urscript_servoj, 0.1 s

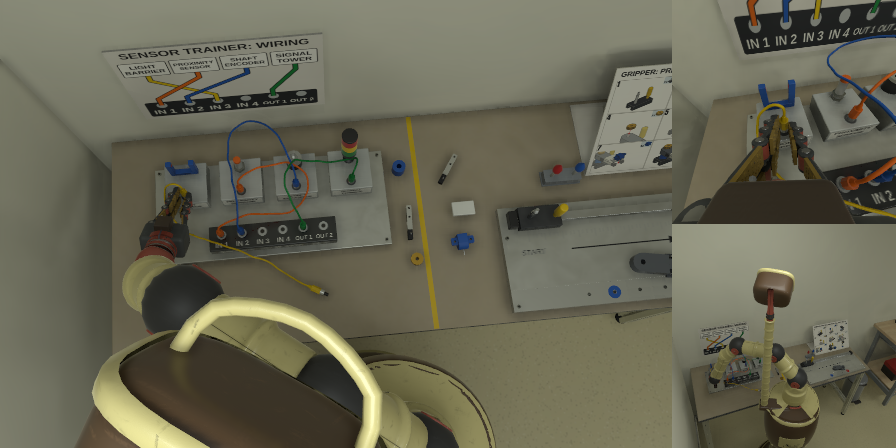R joints -75 43 41 74 79 -44 -27, 389 611 98, 76 20 -62, 25 -97 -1, 13. Torso joints 384. Camera 77 146 1485, 25 8 -96, 30 -95 0
servoj([-1.3095, 0.7484, 0.7158, 1.2993, 1.3755, -0.7693, -0.4653])
rq_move(229)
set_torso([0.384])

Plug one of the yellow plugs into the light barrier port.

servoj([-1.3049, 0.7665, 0.7162, 1.2888, 1.3749, -0.7563, -0.4657])
rq_move(255)
